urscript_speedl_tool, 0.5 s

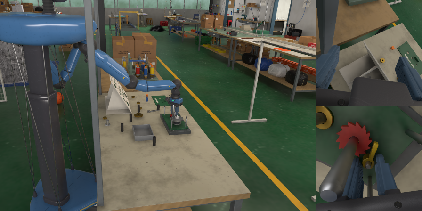R 142 773 1783, 0 100 0, -83 0 56, 24. L -475 463 2183, 55 54 63, 82 -25 -51, 94. Base. Camera 1621, 1 37 93, 100 -3 0

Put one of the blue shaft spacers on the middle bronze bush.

speedl(in_tool([0.000, 0.003, -0.073, 0.01, -0.01, -0.01]), a=5) # right
rq_move(191) # right
speedl(in_tool([0.000, 0.000, 0.000, 0.00, 0.00, 0.00]), a=5) # left
rq_move(0) # left
set_base([0.000, 0.000, 0.000])
